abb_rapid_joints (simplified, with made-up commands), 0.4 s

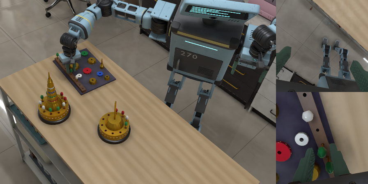R joints 100 98 -94 89 -88 75 -61, 320 -666 66, 0 0 -100, 78 -62 0, 29. L joints 8 143 43 108 144 -89 45, 364 234 427, 0 0 -100, 0 -100 0, 110. Torso joints 453. Base. Camera 1525 57 1356, -67 -17 -72, -34 94 9
T_ROB_R: MoveAbsJ [100.4,98.1,-94.3,88.6,-88.2,75.2,-61.5], v10, fine, tool0;
T_ROB_R: g_MoveTo 28.6;
T_ROB_L: MoveAbsJ [7.9,142.7,43.1,107.8,144.1,-89.3,44.7], v10, fine, tool0;
T_ROB_L: g_MoveTo 110.0;
Set_torso [452.5];
Set_base [0.0,0.0,0.0];

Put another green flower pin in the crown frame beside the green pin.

T_ROB_R: MoveAbsJ [100.5,98.1,-94.3,88.6,-88.0,75.2,-61.6], v10, fine, tool0;
T_ROB_R: g_MoveTo 0.0;
